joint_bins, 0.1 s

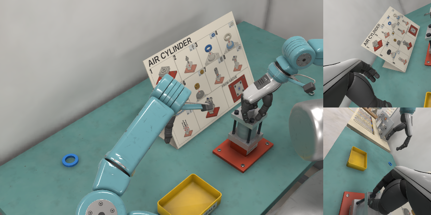R joints 131 44 -93 112 113 -60 -3, 483 -81 169, 0 -2 -100, 32 95 -2, 7, tips 16 32 123, 16 63 126, 7 45 63. L joints 129 52 -77 113 88 -87 47, 526 191 231, 0 0 -100, -96 28 0, 63, tips 15 -8 125, 21 -86 126, 4 -86 126. Torso joints 151. Base. Camera -159 617 1005, 64 -40 -66, -52 -85 0

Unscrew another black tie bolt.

140 124 119 138 106 126 184 18 128 128 128 128 128 128 128 128 128 128 128 128 128 128 128 128 169 128 128 128 128 128 128 128 128 128 128 128 128 128
